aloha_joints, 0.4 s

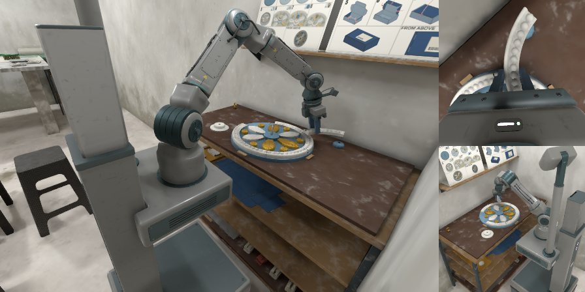R joints -22 45 -46 94 40 39 -8, 663 -116 87, 28 -16 -95, -51 -86 0, 33. Torso joints 402. Base. Camera -199 -502 458, 55 68 -49, 78 -62 2
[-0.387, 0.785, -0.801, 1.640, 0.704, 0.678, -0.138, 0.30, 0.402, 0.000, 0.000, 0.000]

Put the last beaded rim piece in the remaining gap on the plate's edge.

[-0.604, 0.678, -0.828, 1.781, 0.632, 0.639, -0.061, 0.21, 0.402, 0.000, 0.000, 0.000]
